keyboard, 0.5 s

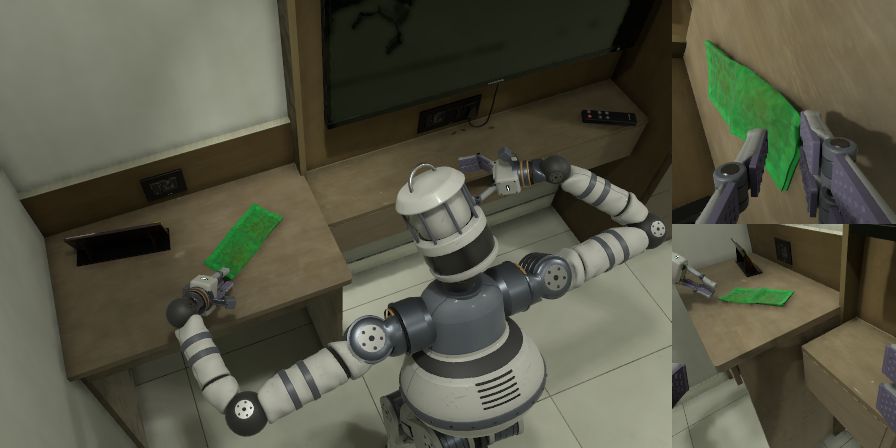R 295 1241 1020, -93 36 12, 18 13 98, 120. L -298 1410 848, 23 62 75, -14 79 -60, 23. Camera 1462, -1 81 59, 100 1 0

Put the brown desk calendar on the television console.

L> d3 r40 w13 k6 q9 l14 z50
